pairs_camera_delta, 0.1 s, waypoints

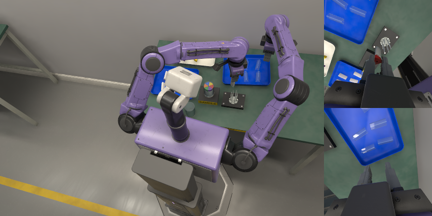R 511 -253 1280, 17 44 88, 39 -85 35, 34. L 330 -142 1221, 17 43 89, 11 88 -45, 18. Base. Camera 1257, -17 -44 -88

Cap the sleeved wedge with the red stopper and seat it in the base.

R: position x=+0 y=+0 z=+0 | L: position x=+20 y=+34 z=-11 rotation rx=-1.5 ry=-3.8 rz=-7.5 grip=-8 | base forward=+0 left=+0 turn_left=-0.1
